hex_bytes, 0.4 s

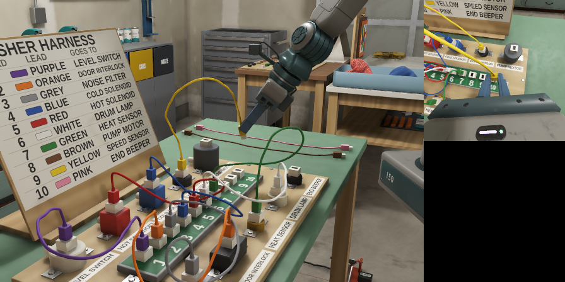R 77 272 971, -57 81 10, 20 1 98, 15. Base. Camera 417, 0 30 95, 100 0 0

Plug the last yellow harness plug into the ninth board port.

7F967993864E9C5994FFF800800800
